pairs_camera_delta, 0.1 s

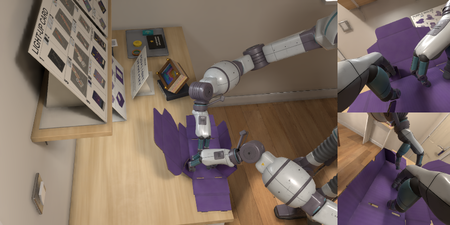R 155 145 1608, -1 70 71, -4 71 -70, 44, tips 22 26 154, 29 92 154, 6 90 154. L 140 228 1494, -31 50 81, 95 11 29, 49, tips 21 -23 153, 30 -92 154, 6 -93 154. Base. Camera 2063, 1 -71 -71

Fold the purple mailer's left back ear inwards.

R: position x=+1 y=+7 z=+10 rotation rx=-0.4 ry=+0.3 rz=+0.1 grip=+9 thumb thumb_x=+4 thumb_y=-7 thumb_z=+1 index index_x=+0 index_y=+3 index_z=+1 middle middle_x=+0 middle_y=+1 middle_z=+0 | L: position x=-11 y=-1 z=+15 rotation rx=-2.0 ry=-0.7 rz=+0.7 grip=+1 thumb thumb_x=+0 thumb_y=+0 thumb_z=+0 index index_x=+0 index_y=+0 index_z=+1 middle middle_x=+0 middle_y=+0 middle_z=+0 | base forward=+0 left=+0 turn_left=+0.0
